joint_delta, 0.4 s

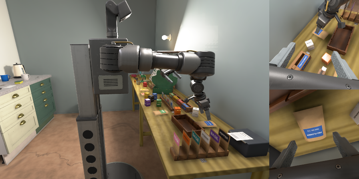R joints 87 5 -109 76 -65 -20 166, 630 -68 75, 37 -3 -93, 9 100 0, 83. L joints 84 60 -89 133 -34 -19 -103, 505 167 264, 51 -65 -57, -86 -41 -30, 83. Torso joints 768. Base. Camera 116 -837 483, 7 96 -28, 100 -7 -1

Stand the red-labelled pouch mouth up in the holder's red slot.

L400658494525586497516500 B500500500
